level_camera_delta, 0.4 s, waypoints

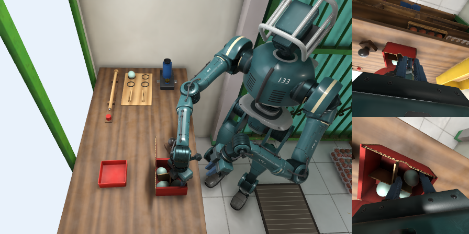R 60 1000 522, 0 100 0, 65 0 -76, 47. L 181 900 516, -42 91 -1, 5 1 -100, 18. Base. Camera 1878, 4 74 67, 100 -5 0

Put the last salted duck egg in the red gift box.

R497436521500506502500 L500500500 B500500500
